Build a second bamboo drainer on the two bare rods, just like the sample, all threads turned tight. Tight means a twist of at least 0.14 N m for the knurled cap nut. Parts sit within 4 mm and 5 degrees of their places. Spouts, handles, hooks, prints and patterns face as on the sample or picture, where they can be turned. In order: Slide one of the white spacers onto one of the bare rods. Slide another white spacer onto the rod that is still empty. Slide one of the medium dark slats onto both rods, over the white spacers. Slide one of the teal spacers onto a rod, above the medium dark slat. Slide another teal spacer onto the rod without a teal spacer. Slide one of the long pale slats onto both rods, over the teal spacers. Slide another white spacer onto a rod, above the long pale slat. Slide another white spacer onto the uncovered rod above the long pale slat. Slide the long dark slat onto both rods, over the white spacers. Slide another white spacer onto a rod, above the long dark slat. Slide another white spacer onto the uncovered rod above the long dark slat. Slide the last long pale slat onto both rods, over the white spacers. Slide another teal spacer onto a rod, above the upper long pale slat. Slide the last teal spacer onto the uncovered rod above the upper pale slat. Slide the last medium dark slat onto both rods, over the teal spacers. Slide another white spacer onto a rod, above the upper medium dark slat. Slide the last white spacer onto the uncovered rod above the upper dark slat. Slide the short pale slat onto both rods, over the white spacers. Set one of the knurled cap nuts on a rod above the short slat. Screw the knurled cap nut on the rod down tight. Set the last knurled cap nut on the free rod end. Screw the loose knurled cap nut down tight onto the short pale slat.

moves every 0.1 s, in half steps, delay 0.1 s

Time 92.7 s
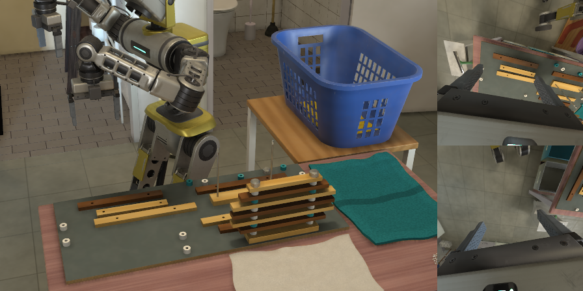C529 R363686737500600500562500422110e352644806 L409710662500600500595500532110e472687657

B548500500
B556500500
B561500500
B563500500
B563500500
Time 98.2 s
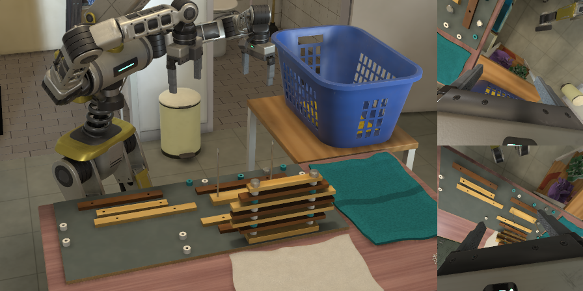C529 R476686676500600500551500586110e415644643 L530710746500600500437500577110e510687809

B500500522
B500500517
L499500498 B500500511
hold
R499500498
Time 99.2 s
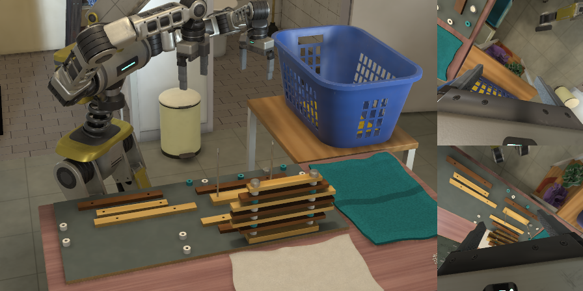C529 R480686680500600500547500588110e420645643 L530711753500600499430500572110e507687814

R496534468506530508500 L518526460492478509500e505492484
R494550455509544513500 L526536441487466509500e508492474
R493564443513556515500 L533548426484456512500e511502467
R493572436515562514460 L538552417479452513460
R491574434517564513460 L540556413476450511460
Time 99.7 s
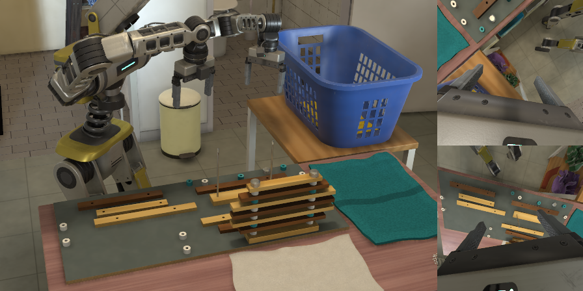C529 R479701668491599512580499560101e417652634 L537721737492599485411500546110e509687806

R491574434518566511460 L541556410476448508460
R491572434522566509462e461544457 L541556410475448506460
R494572435522564506500e456544460 L541556410474448505463
R494572435521564502500e452548461 L542556412474448502500
R496572434522566499500 L545554412473448497500
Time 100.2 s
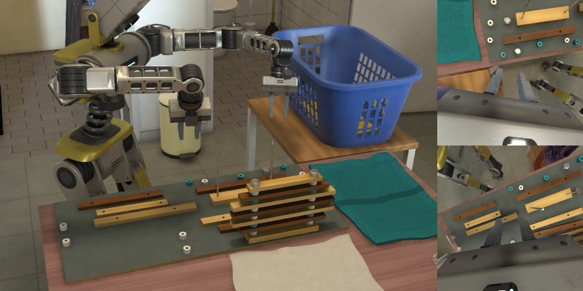C529 R477720650499593536600500503033e406664623 L549736713500592461400499499033e512696796

R496574434522566496500e440566462 L545556412474448495500
R496574434521564495500e436566467 L543556414475448493500
R495574432518564491500 L543556414476448491500
R496572431517566490500 L543554414474448489500
R496574431518566487500e430560489 L540556419476450488500
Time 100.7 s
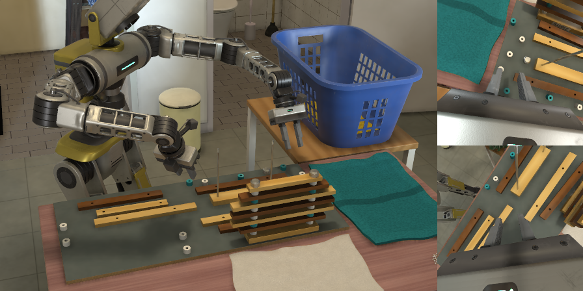C529 R476741632530584545583500444033e389681615 L561752690528581448412500453033e511705782

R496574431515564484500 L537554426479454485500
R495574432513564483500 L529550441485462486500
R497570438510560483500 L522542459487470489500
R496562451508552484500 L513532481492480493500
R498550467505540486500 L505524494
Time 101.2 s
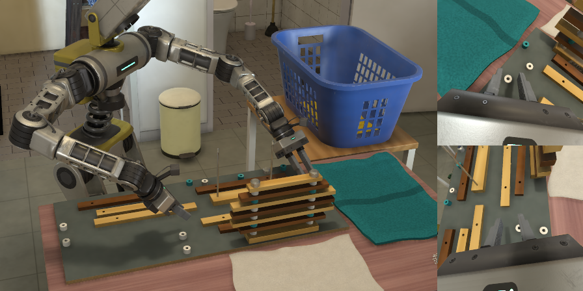C529 R475758616561573530544500410033e377691614 L568763677551570450430499428033e508712769

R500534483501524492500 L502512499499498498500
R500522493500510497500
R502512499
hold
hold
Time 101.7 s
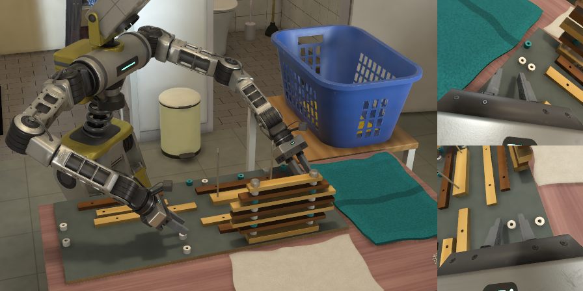C529 R475765612568570521530500404033e375694614 L568765677552570451432500427033e507714767

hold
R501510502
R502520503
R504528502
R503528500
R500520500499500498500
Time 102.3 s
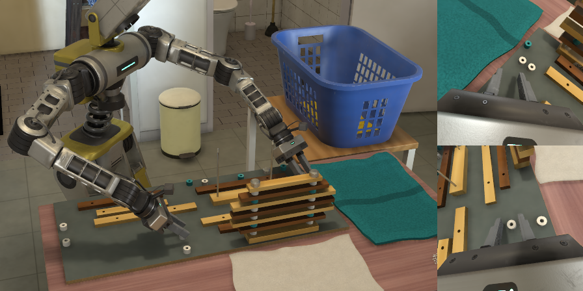C529 R476769613568570521530500405033e377695614 L568765677552570451432500427033e507714767

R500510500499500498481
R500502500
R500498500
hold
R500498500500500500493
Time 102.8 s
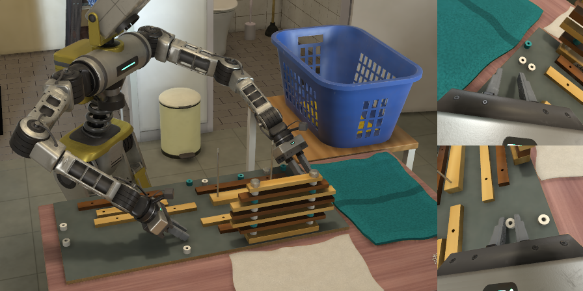C529 R476772613569569521530500405019e377697614 L568765677552570451432500427033e507714767

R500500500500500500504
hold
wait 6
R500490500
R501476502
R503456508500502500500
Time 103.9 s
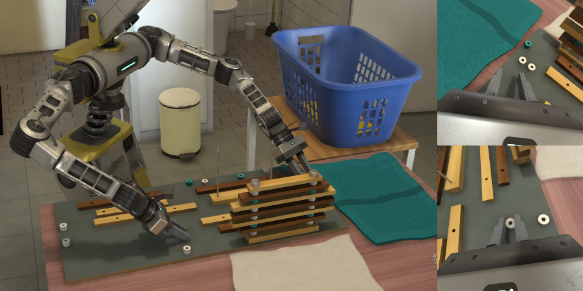C529 R476770613569569521530500405019e377696614 L568765677552570451432500427033e507714767

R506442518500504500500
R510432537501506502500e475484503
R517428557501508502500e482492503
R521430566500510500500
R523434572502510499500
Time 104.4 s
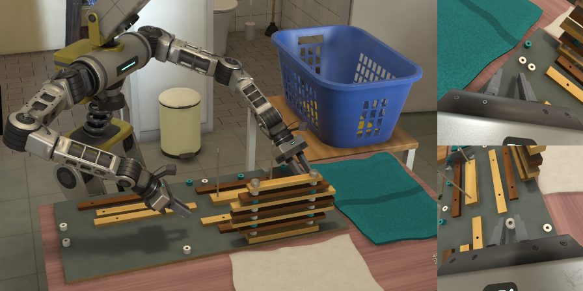C529 R479753622569570518525500403019e372692615 L568765677552570451432500427033e507714767

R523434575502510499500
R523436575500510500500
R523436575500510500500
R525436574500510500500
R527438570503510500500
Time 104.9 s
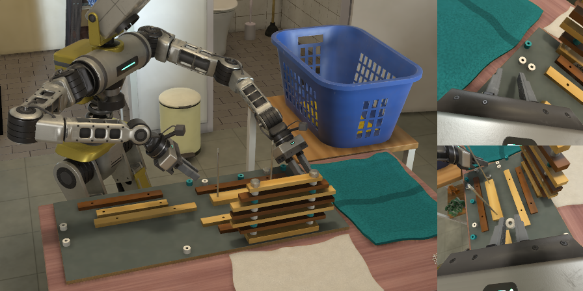C529 R484736643571569511516499401019e379686614 L568765677552570451432500427033e507714767

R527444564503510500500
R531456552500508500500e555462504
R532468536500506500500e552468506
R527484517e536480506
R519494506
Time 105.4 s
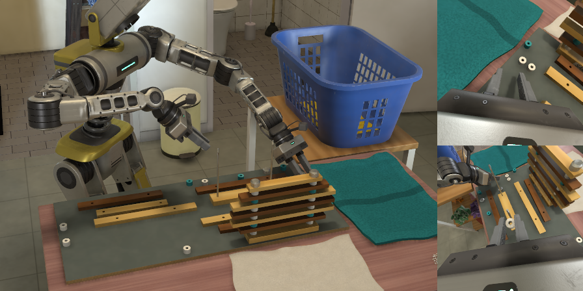C529 R492724657571570506509500400019e392677616 L568765677552570451432500427033e507714767

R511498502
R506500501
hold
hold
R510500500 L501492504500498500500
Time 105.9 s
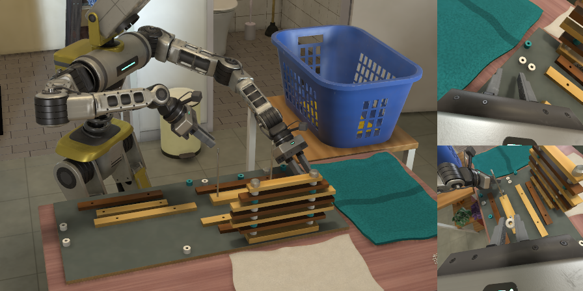C529 R494723657571570506509500400019e394677616 L568765677552570451432500427033e507714767

R518502501 L501486512500496500500
R524502502 L501486532500488500500
R524504502 L499492553500480500500
R516506501 L499500563500476500500
R507508500 L501506562500478500500
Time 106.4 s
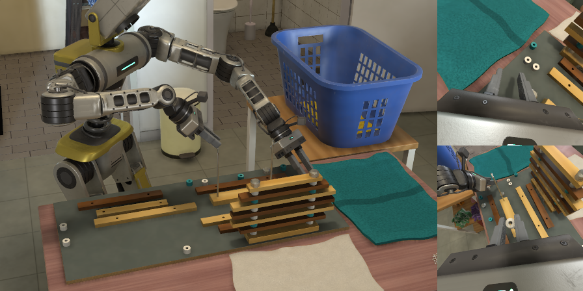C529 R499724657571570507509500400019e399676617 L568763685557570457440500420033e509713776

R502510499 L501510542500484500500
R500514500 L501512522500492500500
R500526500 L500510507502496499500
R500540500
R500560500e510522497
